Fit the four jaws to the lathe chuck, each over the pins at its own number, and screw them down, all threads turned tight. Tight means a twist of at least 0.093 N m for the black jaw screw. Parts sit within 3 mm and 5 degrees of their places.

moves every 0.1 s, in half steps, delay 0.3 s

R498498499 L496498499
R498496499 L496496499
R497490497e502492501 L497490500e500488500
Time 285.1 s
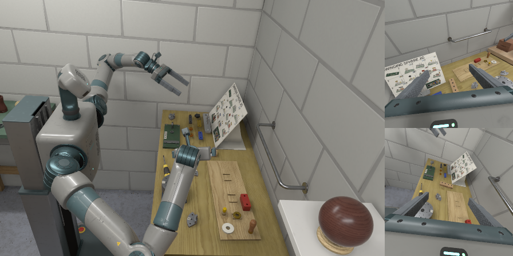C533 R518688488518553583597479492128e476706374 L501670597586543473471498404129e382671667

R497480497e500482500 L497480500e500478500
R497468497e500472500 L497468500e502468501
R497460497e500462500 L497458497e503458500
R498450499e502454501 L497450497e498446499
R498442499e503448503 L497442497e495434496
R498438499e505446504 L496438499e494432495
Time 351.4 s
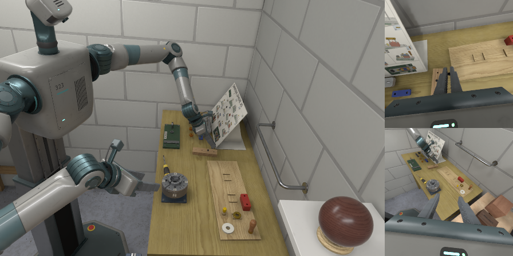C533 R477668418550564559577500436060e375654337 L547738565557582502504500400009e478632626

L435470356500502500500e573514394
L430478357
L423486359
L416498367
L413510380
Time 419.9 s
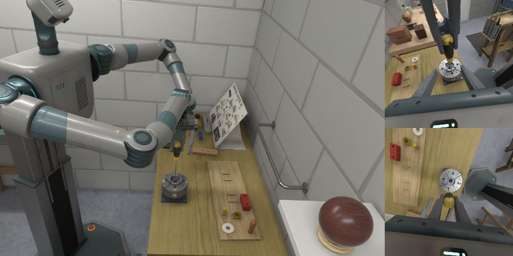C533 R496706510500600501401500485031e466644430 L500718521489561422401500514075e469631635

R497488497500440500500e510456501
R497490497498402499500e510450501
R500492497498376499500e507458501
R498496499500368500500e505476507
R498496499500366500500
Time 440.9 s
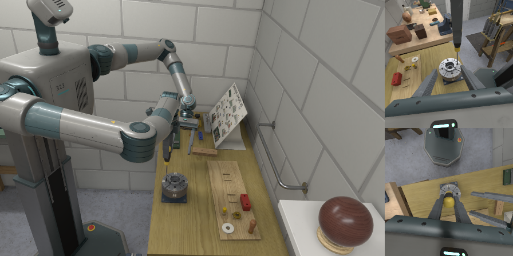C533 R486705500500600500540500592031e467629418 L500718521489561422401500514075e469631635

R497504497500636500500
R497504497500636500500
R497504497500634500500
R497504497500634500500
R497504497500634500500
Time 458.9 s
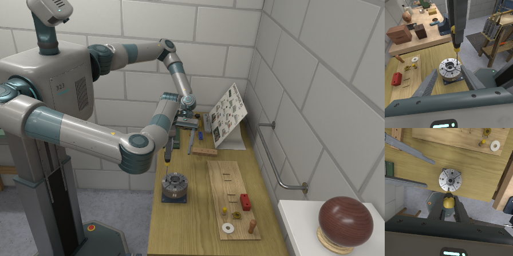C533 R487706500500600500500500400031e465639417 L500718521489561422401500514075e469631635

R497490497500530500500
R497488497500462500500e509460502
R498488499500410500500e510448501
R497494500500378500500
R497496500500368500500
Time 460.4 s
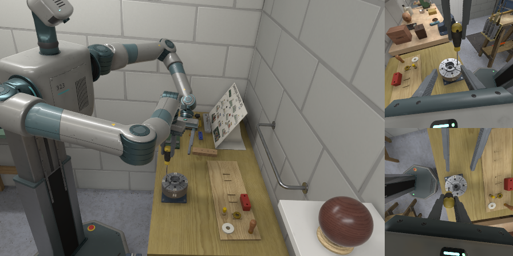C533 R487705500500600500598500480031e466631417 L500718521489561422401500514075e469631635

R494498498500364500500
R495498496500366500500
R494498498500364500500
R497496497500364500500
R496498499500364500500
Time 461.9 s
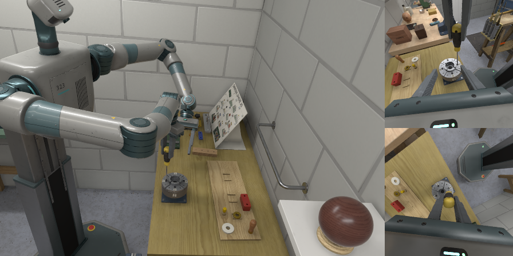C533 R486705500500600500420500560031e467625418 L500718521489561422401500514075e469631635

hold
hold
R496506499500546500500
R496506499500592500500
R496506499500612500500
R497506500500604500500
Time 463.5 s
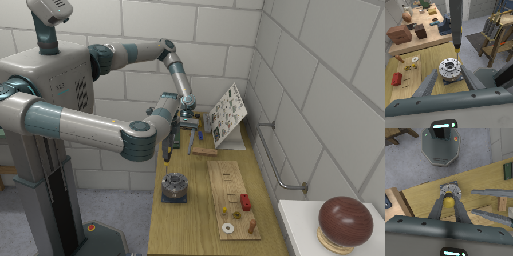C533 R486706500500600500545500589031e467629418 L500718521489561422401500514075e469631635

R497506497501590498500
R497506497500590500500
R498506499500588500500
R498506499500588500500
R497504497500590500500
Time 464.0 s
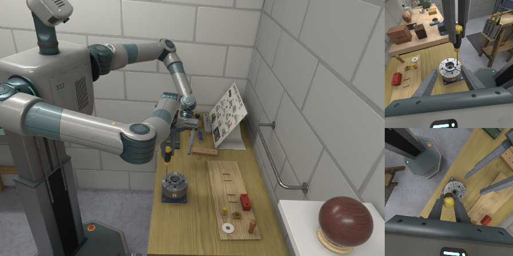C533 R486706500500600500592500540031e467631418 L500718521489561422401500514075e469631635

R497504497501590498500
R498504496501590498500
R498504496500590500500
R497504497500592500500
R497504497500590500500
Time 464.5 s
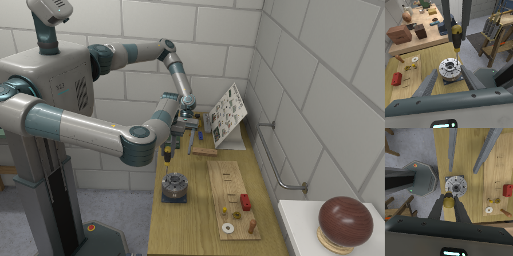C533 R487706500500600500596500473031e466633418 L500718521489561422401500514075e469631635

R498498499500484500500
hold
hold
hold
R496498499
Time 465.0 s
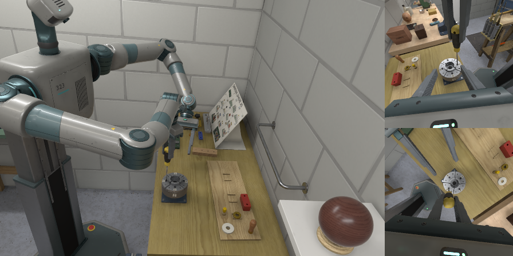C533 R487706500500600500569500428031e466635417 L500718521489561422401500514075e469631635

R496496499
R496490499500498497500
R496480499500486497500
R496466499500444497500
R496452499501400498500
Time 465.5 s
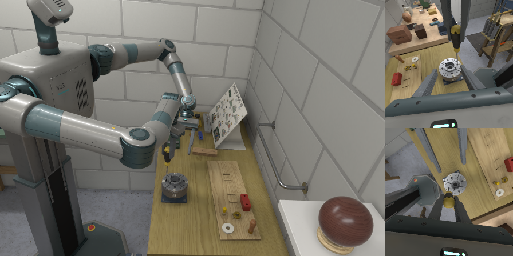C533 R487706500499600500582500442031e466634417 L500718521489561422401500514075e469631635

R500446497500374500500
R499464492498368499500
R509488484500372500500
R521492478500374500500
R526494472499378502500
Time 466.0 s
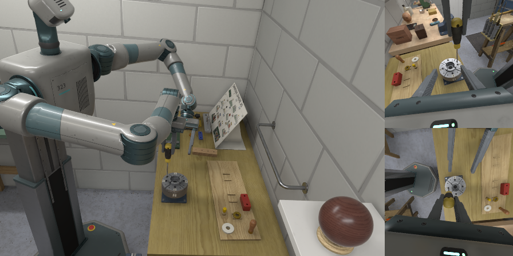C533 R487700500501600501599500488031e467629417 L500717521489561422401500514075e469631635

R526496469500378500500
R523498470500378500500
R522502471500378500500
R519504474498376499500
R517508480498372499500
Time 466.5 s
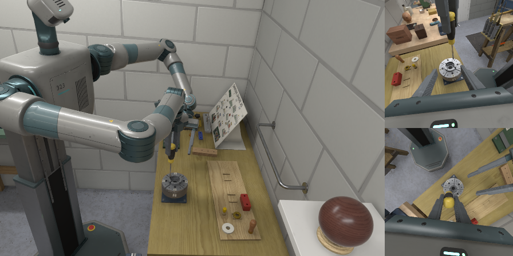C533 R491698495500600500565500576031e466625414 L500718520489561422401500514075e469631635

R511510483500370500500
R505516491500370500500
R500518494500380500500
R497514497500418500500
R496508499
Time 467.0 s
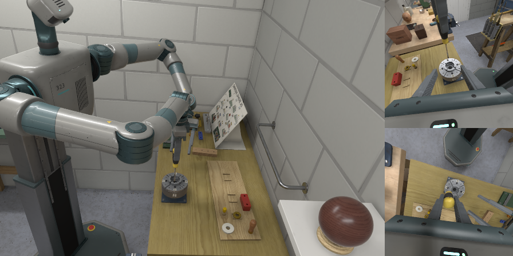C533 R496700490499600500473500596031e465625411 L500718521489561422401500514075e469631635

hold
hold
hold
R497500497501500498500
R500502497
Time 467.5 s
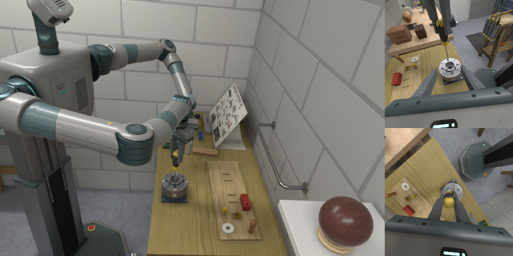C533 R496703490499600500426499567031e465626411 L500718521489561422401500514075e469631635

R500506497500502497500
R498510499501510498500
R496508499500546500500
R496504499500590500500
R497504500500620500500
R497504500500632500500
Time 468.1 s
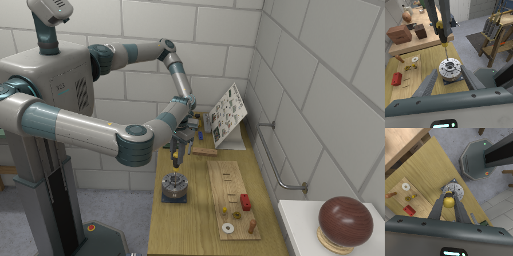C533 R497705490500600500427500568031e465627411 L500718521489561422401500514075e469631635

R497504500500634500500
R498504499500634500500
R498504499500634500500
R498502499500634500500
R497502497500634500500
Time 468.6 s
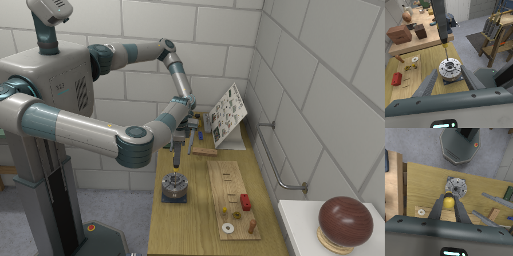C533 R497705490500600500503500600031e465629411 L500718521489561422401500514075e469631635

R497502497501634498500
R497502497500634500500
R497502497500634500500
R497502497500634500500e499524507
R497502497500634500500
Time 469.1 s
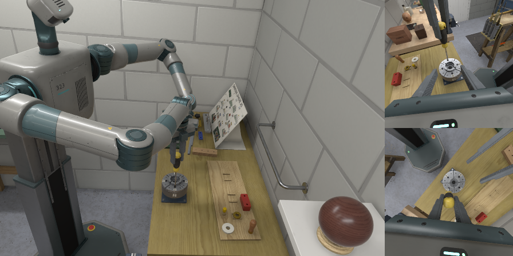C533 R497705490500600500588500548031e465631411 L500718521489561422401500514075e469631635

R497502497500634500500
R497502497500634500500
R495502496500634500500
R495502496500634500500
R495502496500634500500
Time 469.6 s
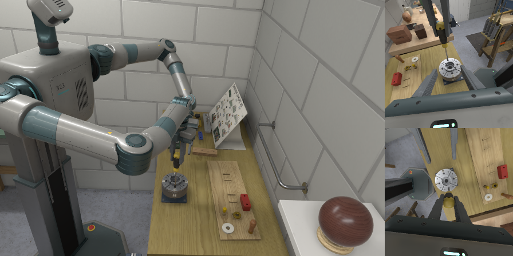C533 R497705490500600500586500448031e464635411 L500718521489561422401500514075e469631635

R495502496500636500500
R495502496500636500500
R494502498500634500500
R496502499500628500500
R497496497502586501500
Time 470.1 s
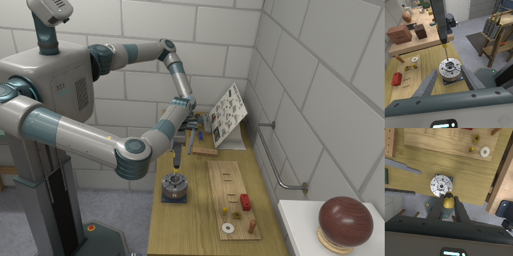C533 R497705490500600500499500400031e464640411 L500718521489561422401500514075e469631635

R497488497502530501500
R497486497500460500500e507466501
R497486500500408500500e510454503
R497492500500378500500e509460505
R497496500500368500500
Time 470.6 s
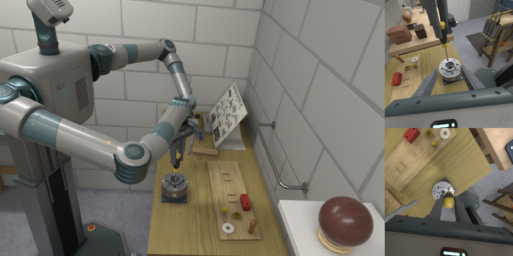C533 R497705489500600501429500430031e463643411 L500718521489561422401500514075e469631635

R498498499500364500500
R498498499500364500500
R497496500500364500500
R497496500500364500500
R494496500500364500500
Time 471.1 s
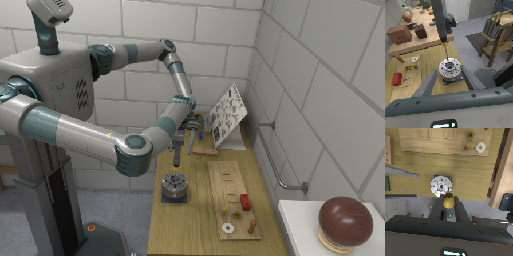C533 R497704490500600500508500400031e464635411 L500718521489561422401500514075e469631635

R494498500500366500500
R496498499500366500500
R497498500500364500500
R497496500500364500500
R496496499500364500500
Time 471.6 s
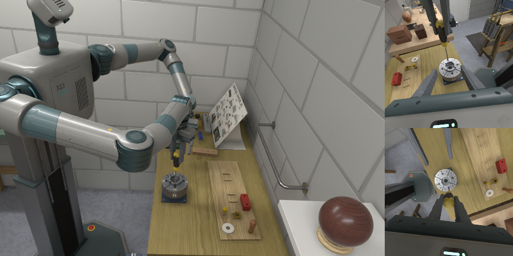C533 R497704490500600500591500459031e465632411 L500718521489561422401500514075e469631635

R496498499499364502500
R494498498499364502500
R496496499500364500500
R497496497500366500500
R497498497500366500500
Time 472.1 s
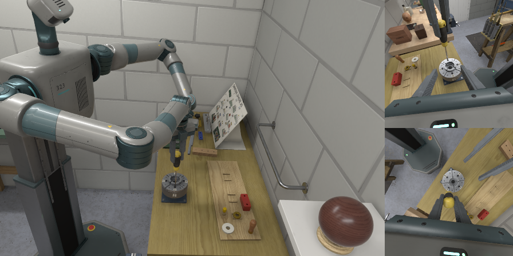C533 R497704490500600500580500559031e465629411 L500718521489561422401500514075e469631635

R495498496500364500500
R495498496500366500500
R497498497500380500500
R496500499500402500500
R496502499500436500500
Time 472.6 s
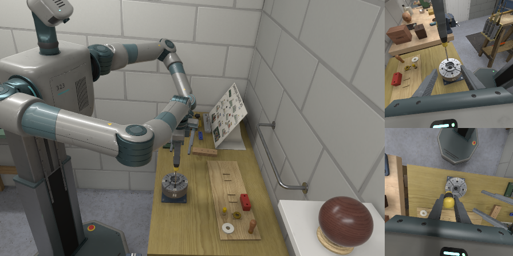C533 R497704490500600500488500599031e465627411 L500718521489561422401500514075e469631635

R496502499500466500500
R497504500
R498508499500496500500
hold
R496504499
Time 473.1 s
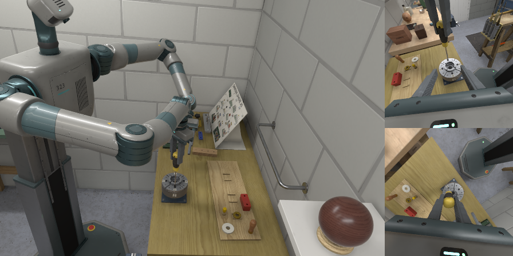C533 R497704490500600500428500570031e465626411 L500718521489561422401500514075e469631635

hold
hold
R497502497500546500500
R498504499500592500500
R497504500500624500500
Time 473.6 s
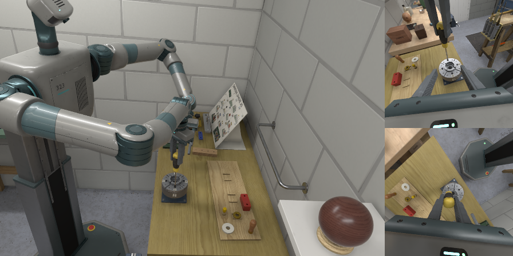C533 R497705490500600500427500568031e465627411 L500718521489561422401500514075e469631635

R497504500500634500500
R497504497501636498500
R497504497501636498500
R497504497501634498500
R498504499500634500500
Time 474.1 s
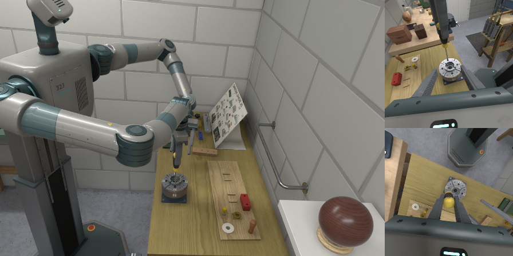C533 R497705490500600500483501598031e465628411 L500718521489561422401500514075e469631635

R500504497500636500500
R500504497500636500500
R498504496500636500500
R497504497500634500500
R495504496500634500500
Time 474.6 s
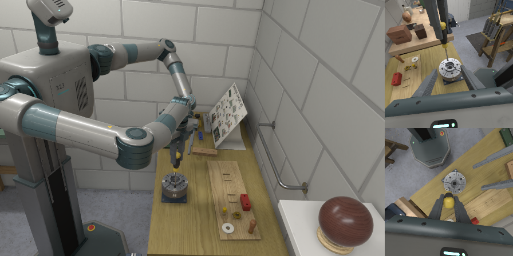C533 R497705490500600500576500565031e465630412 L500718521489561422401500514075e469631635

R495504496500636500500
R495504496500636500500
R495504496500636500500
R495504496500634500500
R495504496500634500500
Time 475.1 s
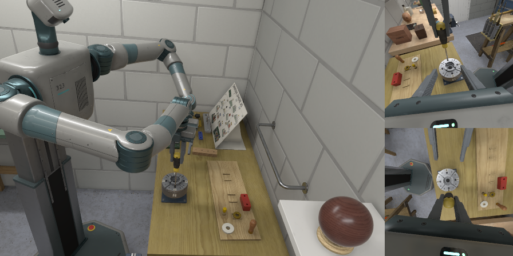C533 R497705490500600500594500467031e465633411 L500718521489561422401500514075e469631635

R495504496502636501500e496532505
R495504496502636501500
R495504496502636501500
R495504496502634501500
R496504499500630500500
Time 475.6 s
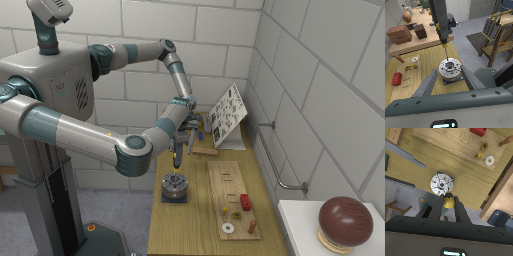C533 R497705490500600500519500402031e464637411 L500718521489561422401500514075e469631635

R496496499500586500500
R496488499500530500500
R497486497502460501500e507462498
R497488497500410500500e510448501
R498494499500378500500
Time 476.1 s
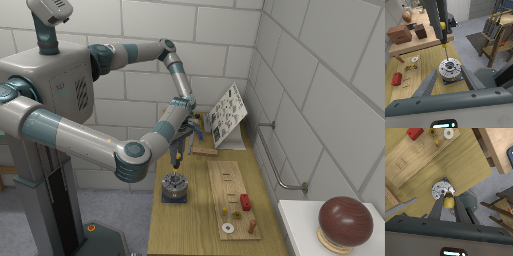C533 R497705490500600500430500428031e463642411 L500718521489561422401500514075e469631635

R497496500500368500500
R497498500500366500500
R498496499500366500500
R497498500500364500500
R497498500500364500500
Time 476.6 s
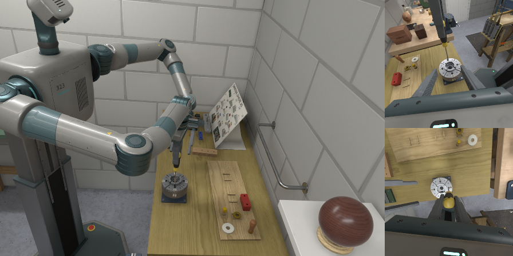C533 R497704490500600500486500401031e464635411 L500718521489561422401500514075e469631635

R497498500500364500500
R496496499500364500500
R496496499500364500500
R496496499500364500500
R496498499500366500500
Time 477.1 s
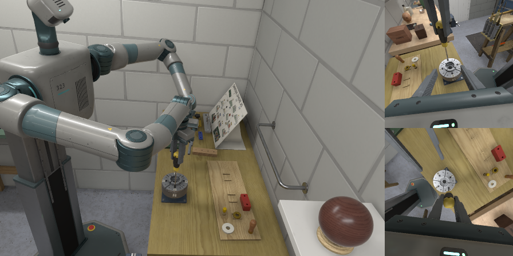C533 R497704490500600500580500440031e465631411 L500718521489561422401500514075e469631635

R496498499500366500500
R496498499500364500500
R496496499500364500500
R496496499499364502500
R497496497499364502500
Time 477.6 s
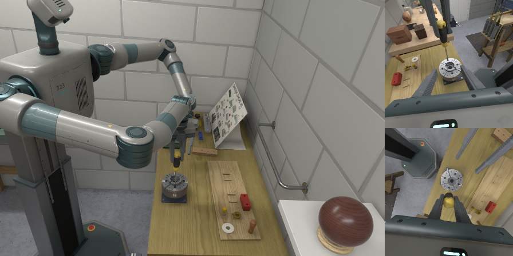C533 R497704490500600500592500540031e465629411 L500718521489561422401500514075e469631635

R497498497500364500500
R497498497500364500500
R495498496500366500500
R496498499500382500500
R496500499500402500500
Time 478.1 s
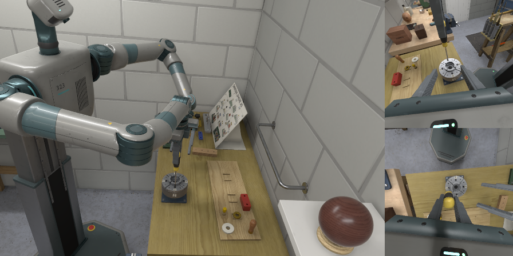C533 R497704490500600500510500600031e465626411 L500718521489561422401500514075e469631635

R496502499500436500500
R497502497500466500500
R498506499
R498508499500496500500
R496506499
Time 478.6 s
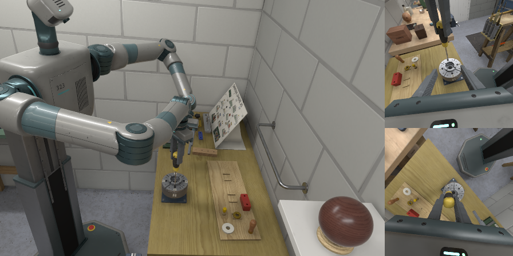C533 R497704490500600500432500573031e465626411 L500718521489561422401500514075e469631635

R496504499
hold
hold
R496504499500546500500
R496504499501592498500
